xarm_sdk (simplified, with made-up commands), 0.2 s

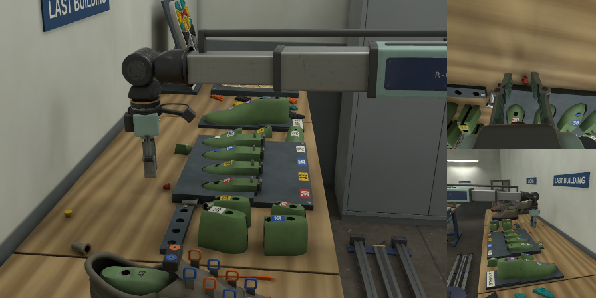R 808 -93 59, -4 -4 -100, 17 -98 3, 34. Camera 547 1041 517, 8 -94 -34, -100 -9 2
arm.set_servo_cartesian([807.8, -92.9, 59.0, 178.3, 2.6, 9.9])
arm.set_gripper_position(300)

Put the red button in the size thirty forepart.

arm.set_servo_cartesian([808.2, -92.6, 55.2, 179.6, 0.0, 10.1])
